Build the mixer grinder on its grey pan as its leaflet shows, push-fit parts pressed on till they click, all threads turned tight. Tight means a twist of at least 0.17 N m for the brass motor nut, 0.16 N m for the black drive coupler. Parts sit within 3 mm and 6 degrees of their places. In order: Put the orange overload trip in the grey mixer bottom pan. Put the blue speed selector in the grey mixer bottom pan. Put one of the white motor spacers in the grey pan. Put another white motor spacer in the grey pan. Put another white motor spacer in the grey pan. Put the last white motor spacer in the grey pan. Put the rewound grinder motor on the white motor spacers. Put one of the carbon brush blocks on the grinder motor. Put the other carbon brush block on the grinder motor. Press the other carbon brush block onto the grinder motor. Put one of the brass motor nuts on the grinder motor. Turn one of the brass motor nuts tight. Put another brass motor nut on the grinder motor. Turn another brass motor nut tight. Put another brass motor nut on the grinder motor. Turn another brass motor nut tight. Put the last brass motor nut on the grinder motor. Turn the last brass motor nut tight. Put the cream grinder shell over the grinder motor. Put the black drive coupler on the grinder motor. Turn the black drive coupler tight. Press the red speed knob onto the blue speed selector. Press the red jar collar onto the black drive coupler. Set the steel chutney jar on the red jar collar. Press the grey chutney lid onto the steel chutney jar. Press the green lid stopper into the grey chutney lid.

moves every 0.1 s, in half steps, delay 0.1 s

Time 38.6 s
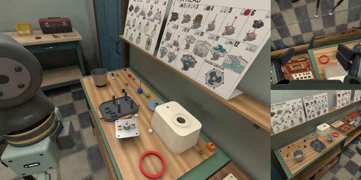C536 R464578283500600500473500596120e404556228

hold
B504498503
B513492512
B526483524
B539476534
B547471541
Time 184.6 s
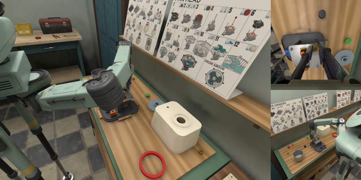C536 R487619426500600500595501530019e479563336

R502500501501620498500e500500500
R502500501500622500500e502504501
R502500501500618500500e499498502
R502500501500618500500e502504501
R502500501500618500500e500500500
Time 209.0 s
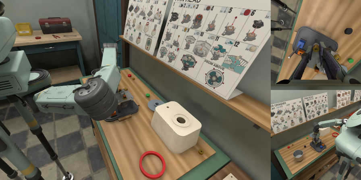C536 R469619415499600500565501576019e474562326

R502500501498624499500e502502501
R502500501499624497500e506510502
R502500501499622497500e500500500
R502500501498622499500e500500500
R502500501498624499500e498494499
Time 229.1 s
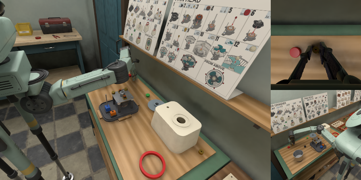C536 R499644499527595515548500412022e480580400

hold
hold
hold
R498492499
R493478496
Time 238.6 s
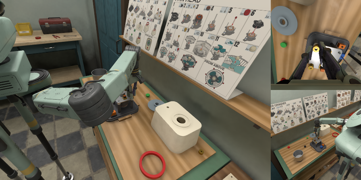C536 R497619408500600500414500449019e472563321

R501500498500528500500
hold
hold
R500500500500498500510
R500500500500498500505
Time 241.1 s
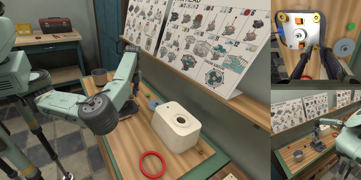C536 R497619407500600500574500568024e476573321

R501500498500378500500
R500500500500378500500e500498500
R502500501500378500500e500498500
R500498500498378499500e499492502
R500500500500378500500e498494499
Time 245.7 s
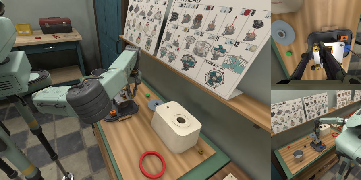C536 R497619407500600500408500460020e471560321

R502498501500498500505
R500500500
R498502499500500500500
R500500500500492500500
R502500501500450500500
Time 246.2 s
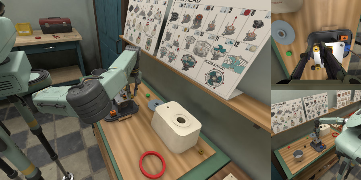C536 R497619408500600500409500458025e471560321

R502500501500406500500
R500500500500384500500e517544499
R500498500500376500500
R500500500500378500500
R500500500500380500500
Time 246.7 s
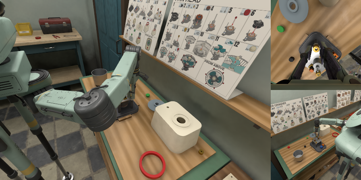C536 R498619408500600500474500403025e474568321

R500500500501376498500e506514502
R498500499501378498500e500500500
R498500499498376499500
R500500500498378499500e499496502
R500500500500376500500
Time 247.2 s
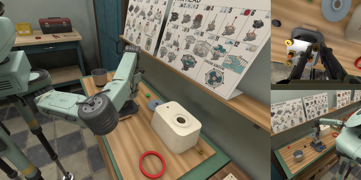C536 R498619408500600500582500442025e475572321

R499500497500374500500e498496499
R500502500500376500500e500500500
R502500501500378500500
R500500500500376500500e499500497
R500500500500376500500e498496499
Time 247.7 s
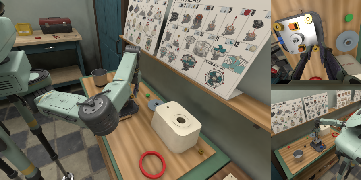C536 R498619408500600500592500539025e476573321

R501498498498376499500e499498497
R500500500500376500500e500498500
R500500500500376500500
R500500500500378500500e498496499
R500500500500376500500e499496502
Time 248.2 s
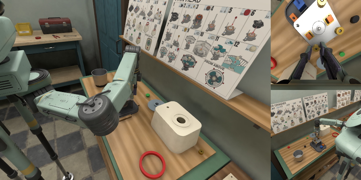C536 R497619407500600500505500600025e476573321

R500500500498378499500e501500503
R500500500500376500500e500500500
R500500500500386500500
R500498500500426500500
hold
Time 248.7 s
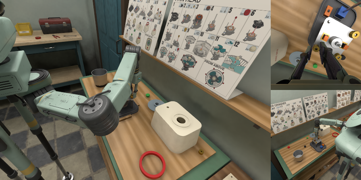C536 R498619407500600500416500554025e476573321

R500502500500496500500
hold
R500500500500500500490
hold
hold
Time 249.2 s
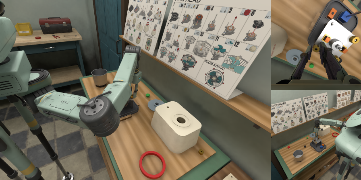C536 R498619407500600500413500549022e476575321

hold
hold
R500500500500500500493
R500500500500508500504
R500500500500550500500e492478498
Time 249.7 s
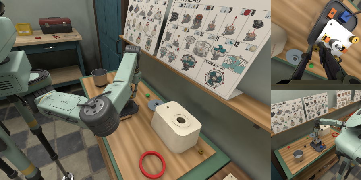C536 R497619407500600500413500550019e476575321

R500500500500596500500
R500500500500618500500
R502500501500624500500
R502500501500622500500
R502500501500624500500
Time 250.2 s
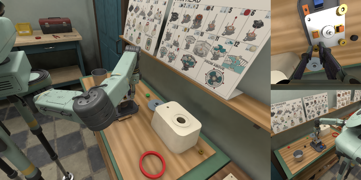C536 R497619407500600500495500600019e473565321

R502500501500624500500e494482500
R502500501500624500500e496488501
R502500501500624500500e502504501
R502500501500624500500e499498502
R502500501500622500500e504508501
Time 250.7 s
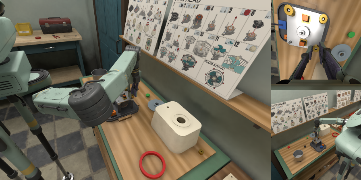C536 R497619407500600500582500557019e472562321

R502500501498622499500
R502500501500624500500e502502501
R502500501500626500500e500500500
R502500501501626498500e503508499
R502500501500622500500e500498500
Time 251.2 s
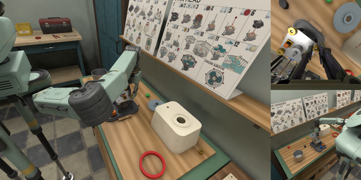C536 R497619407500600500581500442019e472563321

R502500501500620500500e502504501
R503500499500624500500e499498502
R503500499500624500500e502506501
R503500499500626500500e500498500
R502500501500622500500e499496502
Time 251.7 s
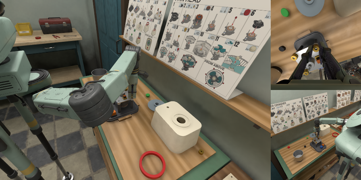C536 R497619408500600500495500400019e472563321

R503500499498622499500e499496502
R501500498498626499500e502504501
R501500498500616500500e502506501
R500500500500574500500
hold
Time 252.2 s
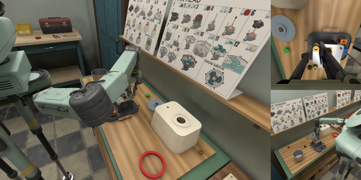C536 R497619408500600500411500455019e472563321

hold
R501500498500500500500
R501500498500500500510
R500500500500500500505
hold
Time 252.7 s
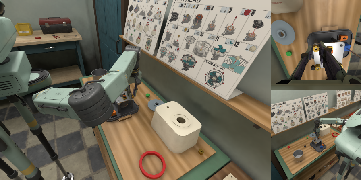C536 R497619407500600500408500460025e472563321

hold
R500500500500492500500
R502500501500450500500
R502500501500406500500
R502500501500382500500e518546502
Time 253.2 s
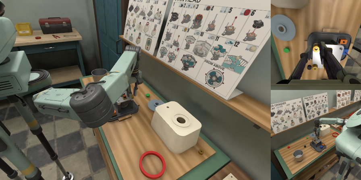C536 R498619408500600500420500440025e472564321

R500498500500376500500
R500500500498378499500
R498500499499378497500e502506501
R499500502500378500500e500500500
R500500500500374500500e502506501
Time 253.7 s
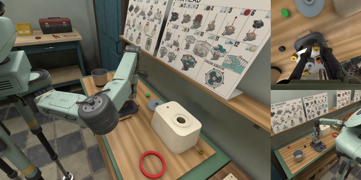C536 R498619408501600500518500402025e475572321

R500500500500376500500e498496499
R498500499500378500500
R498500499500378500500e500500500
R500502500500378500500e500500500
R501500498500376500500
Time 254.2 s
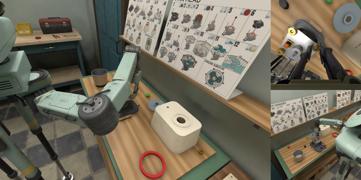C536 R497619408500600500596500473025e475573321

R500500500500376500500e498496499
R500500500500378500500
R501498498498378499500e498494499
R500500500500376500500e498494499
R502500501500378500500
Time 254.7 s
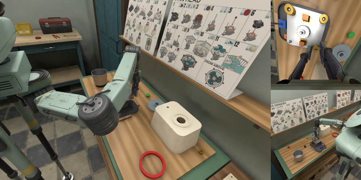C536 R498619407500600500566500575025e475573321

R500500500500378500500e500500500
R500500500500378500500e500500500
R501500498500378500500e496490499
R502500501500376500500e498494499
R500500500500378500500
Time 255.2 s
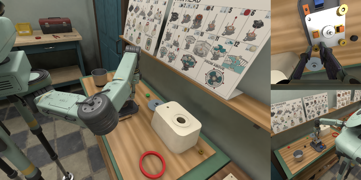C536 R498619407500600500462500592025e475572321

R497500501500386500500
R500502500500424500500
R500500500
hold
hold
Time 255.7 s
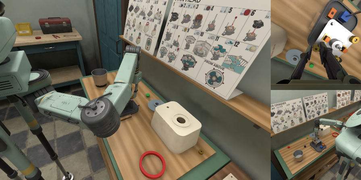C536 R497619407500600500413500550025e476576321

R500500500500500500490
hold
hold
hold
hold
R500500500500500500493
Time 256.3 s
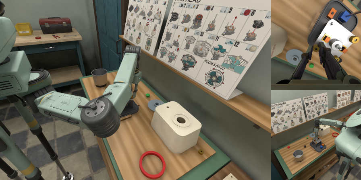C536 R498619407500600500413500550020e476576321

R500500500500508500504
R500500500500550500500
R500500500500594500500
R500500500500616500500
R500500500500622500500
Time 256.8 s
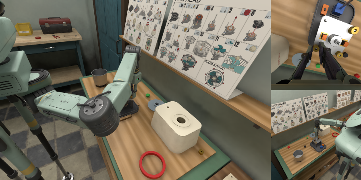C536 R497619407500600500443500582019e475572321

R500500500500624500500
R502500501500624500500
R502500501500622500500e484452505
R502500501500624500500e492476504
R502500501500624500500e496488501
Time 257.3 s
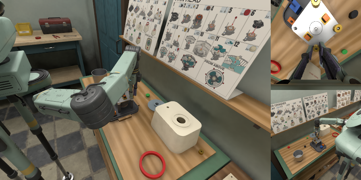C536 R497619407500600500539500592019e472563321

R502500501500622500500e504506501
R502500501500622500500e499498502
R502500501500624500500e501500503
R502500501500624500500e499496502
R502500501498624499500e502502501
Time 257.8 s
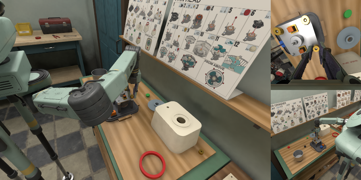C536 R497619407500600500600500494019e472562321

R502500501500622500500e501502503
R503500499500622500500e502506501
R503500499500624500500e500500500
R503500499500624500500e502504501
R503500499500624500500e500500500
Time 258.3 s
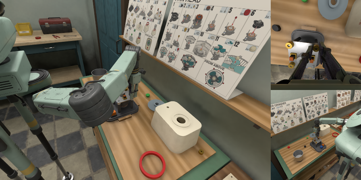C536 R497619408500600500549500413019e472563321

R503500499500624500500e497494501
R501500498500622500500e500500500
R501500498498626499500e500500500
R501500498500624500500e502504501
R501500498500616500500
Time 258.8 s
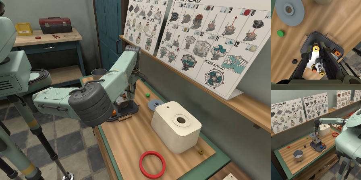C536 R497619408500600500443500418019e472562321

R501500498500574500500e496488501
R500500500500528500500
hold
hold
R500500500498500499510
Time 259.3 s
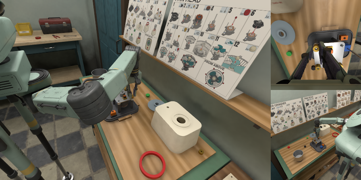C536 R498619408500600500408500460019e471561321

R501500498500500500505
hold
R500500500
R499500502500492500500
R499500502498452499500
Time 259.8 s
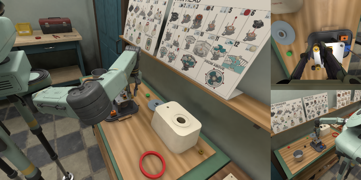C536 R498619407500600500408500460025e471561321

R502498501498408499500
R502500501500384500500
R500500500500384500500e516544501
R498500499500380500500
R500500500500382500500
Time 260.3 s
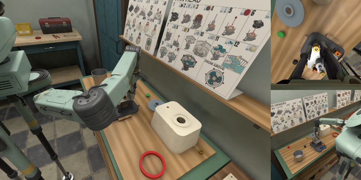C536 R498619408500600500461500408025e474568321

R500500500500384500500e503508503
R500500500498384499500e501496504
R500500500498382499500
R500500500500380500500e500502500
R500502500500380500500e499500497
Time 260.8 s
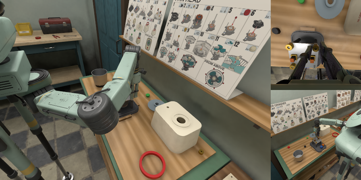C536 R498618408500600500562499422025e476573321

R498500499500380500500e500500500
R498500499500380500500e498496499
R500500500500382500500
R500500500500380500500e498494499
R500500500500380500500e499494502
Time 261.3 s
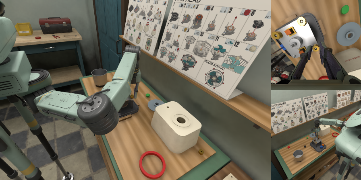C536 R497619407500600500598500517025e475573321

R501498498500382500500
R501500498500384500500e500500500
R502502501500380500500
R500500500498382499500e499494502
R500500500500380500500e497492501
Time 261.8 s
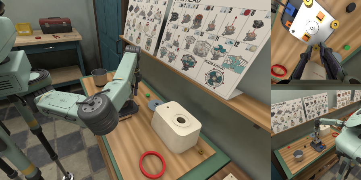C536 R498619407500600500521500598025e476573321

R501498498500380500500
R500500500500380500500e498496499
R499502502500388500500
R500500500500430500500e500498500
R500500500500470500500
